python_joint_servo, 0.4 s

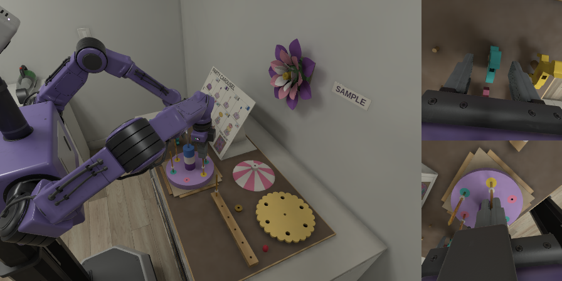R joints 127 14 49 81 -23 -85 114, 550 -79 157, 0 0 -100, -69 -73 1, 5. L joints 137 -11 -1 94 25 -50 97, 536 196 51, 0 0 -100, -100 8 0, 57. Torso joints 741. Camera 280 -686 755, 35 70 -63, 89 -45 -1
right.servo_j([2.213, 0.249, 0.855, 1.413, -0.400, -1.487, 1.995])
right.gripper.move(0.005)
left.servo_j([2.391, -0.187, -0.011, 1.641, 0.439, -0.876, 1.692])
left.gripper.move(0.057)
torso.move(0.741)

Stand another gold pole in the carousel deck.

right.servo_j([2.194, 0.245, 0.840, 1.424, -0.427, -1.444, 1.983])
right.gripper.move(0.000)
left.servo_j([2.392, -0.187, -0.011, 1.643, 0.439, -0.874, 1.692])
